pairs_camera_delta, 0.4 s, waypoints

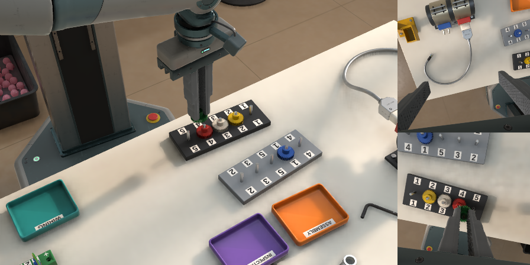R 0 -43 979, 2 68 73, -81 44 -39, 13. L 336 -284 883, 2 68 73, -90 33 -28, 128. Camera 769, -3 -68 -73

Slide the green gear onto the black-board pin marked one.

R: position x=+75 y=-30 z=+27 rotation rx=-0.2 ry=+0.1 rz=-0.1 grip=-12 | L: position x=+1 y=+0 z=+0 rotation rx=+0.0 ry=+0.0 rz=+0.0
